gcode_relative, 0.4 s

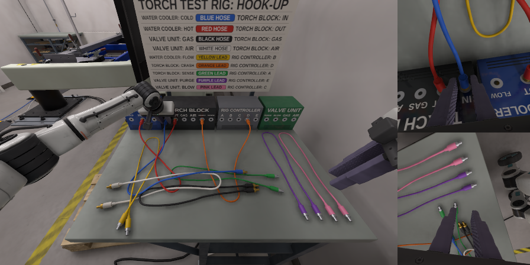R 339 -341 181, 11 17 -98, -85 53 0, 27. L 727 141 76, 58 -2 -81, 4 100 0, 25. Base. Head -2 41. Camera 155 -2 490, 76 -2 -65, -3 -100 0

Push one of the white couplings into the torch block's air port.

T2 G91 G1 X-3.1 Y0.2 Z3.7 A0.0 B0.0 C0.0 S27.5
